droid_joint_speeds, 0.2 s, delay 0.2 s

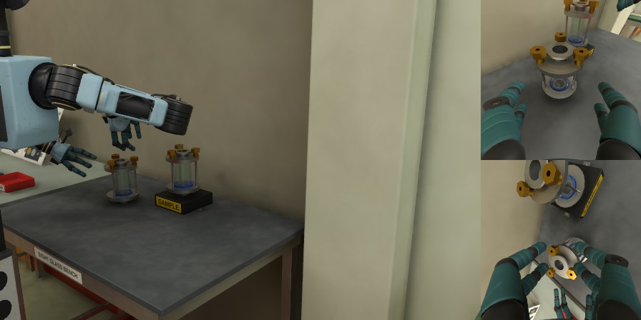R joints 64 44 -76 135 -139 93 71, 433 -90 250, 55 7 -83, -81 -20 -55, 41, tips 18 -29 131, 19 28 131, -19 28 131, -19 -28 131. L joints 3 63 -43 127 -135 20 -90, 407 100 145, 52 -68 -52, -79 -61 1, 108, tips 18 62 131, 19 -62 132, -19 -62 131, -19 62 131. Torso joints 840. Base. Camera -738 -1191 617, 84 48 -27, 50 -87 0

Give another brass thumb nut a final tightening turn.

[0.00, 0.00, 0.00, 0.00, 0.00, 0.00, 0.00, 0.64, 0.000, 0.000, 0.000, 0.000, 0.000, 0.000, 0.000, 0.000, 0.000, 0.000, 0.000, 0.000, 0.00, 0.00, 0.00, -0.01, 0.00, 0.00, 0.00, 0.03, 0.000, 0.000, 0.000, 0.000, 0.000, 0.000, 0.000, 0.000, 0.000, 0.000, 0.000, 0.000, 0.002, 0.000, 0.000, 0.00]
